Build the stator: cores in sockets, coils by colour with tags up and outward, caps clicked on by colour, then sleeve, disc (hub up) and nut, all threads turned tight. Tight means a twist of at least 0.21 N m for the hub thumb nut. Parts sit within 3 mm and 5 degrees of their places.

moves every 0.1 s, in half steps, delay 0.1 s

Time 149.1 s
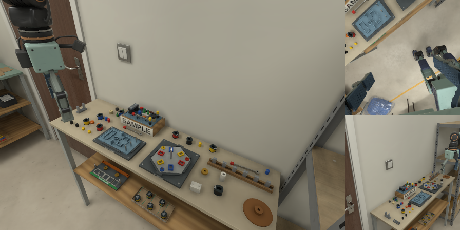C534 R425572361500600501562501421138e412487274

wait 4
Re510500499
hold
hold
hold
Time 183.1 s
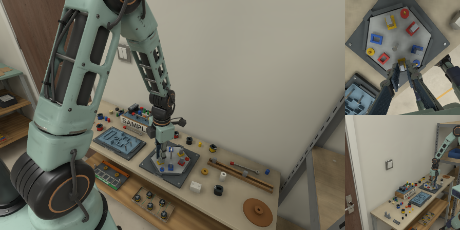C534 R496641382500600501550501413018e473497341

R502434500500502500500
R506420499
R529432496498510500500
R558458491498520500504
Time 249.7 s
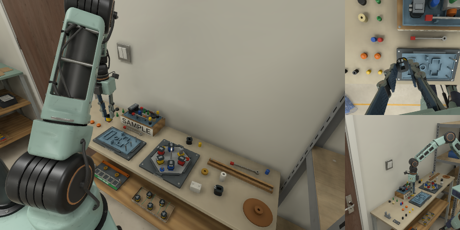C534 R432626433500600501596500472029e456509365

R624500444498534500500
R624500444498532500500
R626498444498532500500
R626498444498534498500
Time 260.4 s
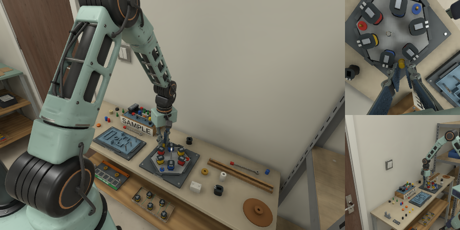C534 R497644406500600501413500451015e469506358

hold
hold
hold
R502502502500500500500
hold
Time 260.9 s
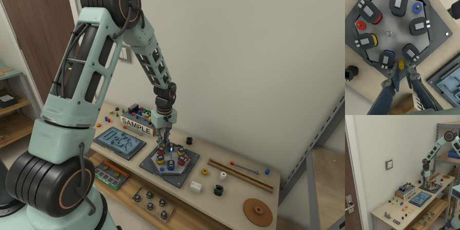C534 R497645406500600501413500450014e470507358

hold
hold
R500500500
hold
hold
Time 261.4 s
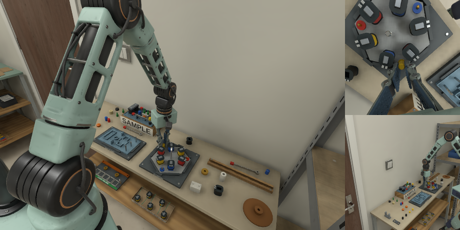C534 R497645406500600501413500450014e469507358

hold
R500500500500500500510
R500500500500500500507
hold
hold
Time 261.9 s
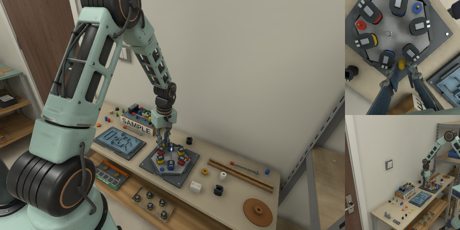C534 R497645406500600501413500450023e469507358

hold
hold
R500490500
R500474498
R498452500
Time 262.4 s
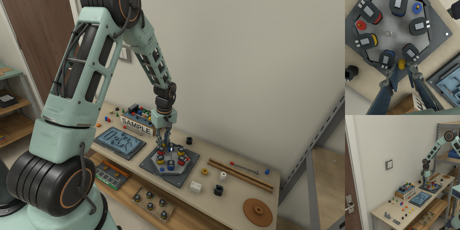C534 R497644406500600501413500450021e469506358

R494438503498500500506
R478452515498498500500
R454478530500496500500
R425496551500492500500
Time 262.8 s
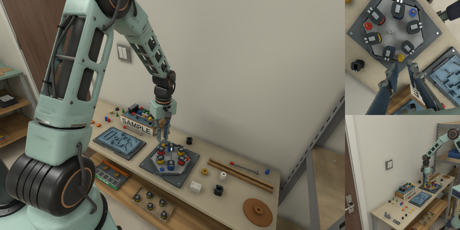C534 R495633407500600500414500450027e465501352

R402500568500490500500
R389500574500490500500
R385502576500488500500
R385502578500488500500
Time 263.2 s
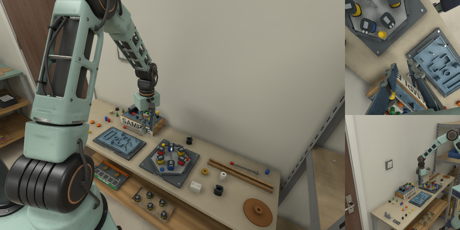C534 R476633420500600500417500444027e457503358

R385502578500488500500
R385500576502488500500
R387500576502490500500
R387504576502490500500
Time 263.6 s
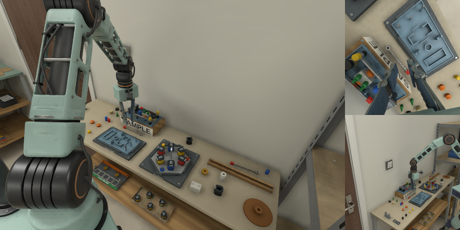C534 R450633437500600500422500437027e446510366

R389512574502488500500
R405528562502490500500e466560544
R425544549502492502500e474560541
R460544529502496502500
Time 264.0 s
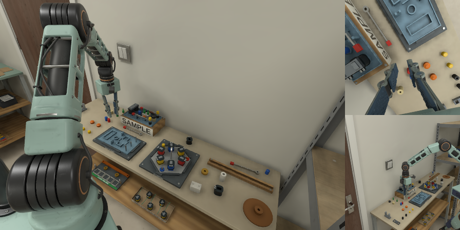C534 R429634451501600500427501432027e435522376

R482532514
R497516504
R502506502
hold
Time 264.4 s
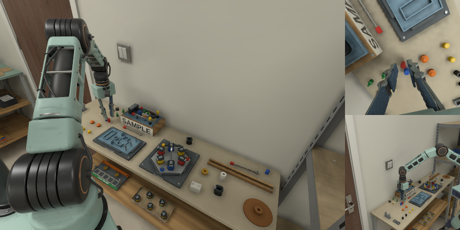C534 R420642456500600500429500430027e432529380

hold
R498510500
R496520499
R496526499
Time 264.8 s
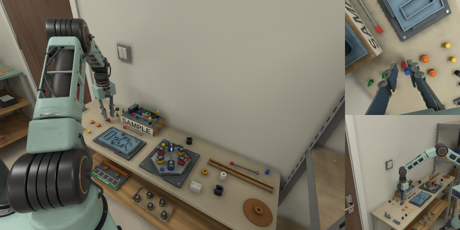C534 R420643456500600501429500430027e433529381

R500522500
R500514500
hold
hold
